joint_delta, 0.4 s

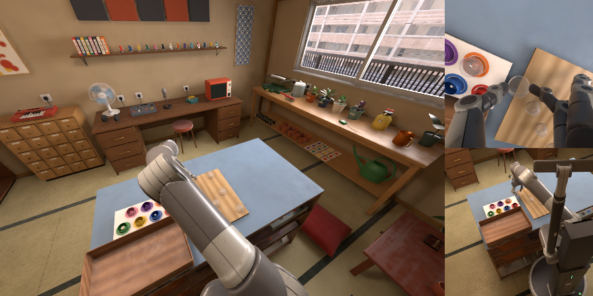R joints -41 57 -35 74 14 69 40, 688 237 94, 1 -1 -100, 54 -84 2, 39, tips 0 -32 176, 30 112 167, 0 31 178, -30 109 169. Torso joints 791. Base. Camera 24 135 854, 77 -20 -61, -25 -97 0

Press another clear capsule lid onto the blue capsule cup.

R384480467565530484676485t500505499i500504497m500493498r500500500
